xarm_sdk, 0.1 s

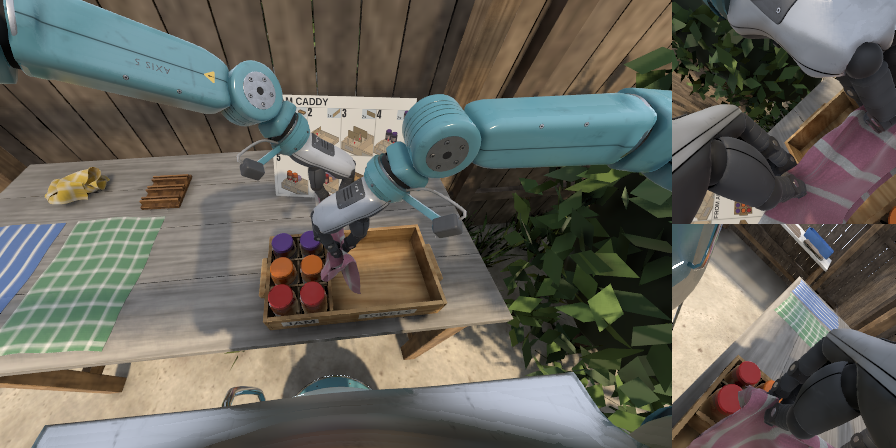R 337 -28 1049, 0 2 -100, 0 100 2, 0, tips 13 36 124, 22 49 125, 4 49 126. L 444 -29 1050, 0 -1 -100, -1 100 -1, 0, tips 17 -37 125, 22 -51 126, 6 -47 124. Base. Camera 128 -8 1395, 60 -5 -80, -8 -100 0
right.set_servo_cartesian([337.1, -28.5, 1049.0, 178.7, -0.1, 179.9])
right.set_gripper_position(0)
right.move_thumb(13.1, 35.7, 124.4)
right.move_index(21.7, 48.7, 125.1)
right.move_middle(4.3, 48.7, 126.3)
left.set_servo_cartesian([443.7, -28.6, 1050.3, -179.2, 0.0, -179.6])
left.set_gripper_position(0)
left.move_thumb(16.7, -37.3, 125.1)
left.move_index(22.1, -51.3, 126.0)
left.move_middle(6.0, -47.2, 124.5)
base.move(0.0, 0.0, 0.0)

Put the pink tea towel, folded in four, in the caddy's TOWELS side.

right.set_servo_cartesian([337.3, -26.8, 1048.9, 178.9, -0.2, 179.9])
right.move_thumb(19.4, 70.4, 107.4)
right.move_index(18.8, 27.1, 113.2)
right.move_middle(5.4, 35.9, 118.4)
left.set_servo_cartesian([444.6, -26.9, 1050.2, -179.1, 0.0, -179.6])
left.move_thumb(19.9, -73.2, 106.9)
left.move_index(18.6, -27.9, 113.5)
left.move_middle(4.7, -38.9, 118.9)
base.move(-0.1, -20.5, 0.0)
